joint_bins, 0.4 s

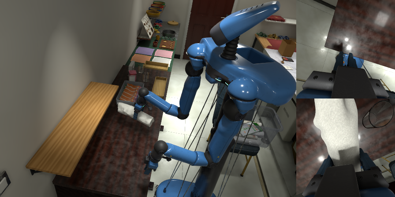R joints 28 -3 122 -3 -111 17, 379 -389 149, 10 -12 -99, -72 -69 1, 78. L joints -12 0 116 4 -101 -4, 464 113 141, 24 -13 -96, -31 -95 5, 17. Torso joints 839. Base. Camera 789 891 1247, -29 -77 -57, -95 30 7

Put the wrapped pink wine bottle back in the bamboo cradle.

127 131 129 124 128 143 184 128 128 128 128 128 128 47 128 128 128 128
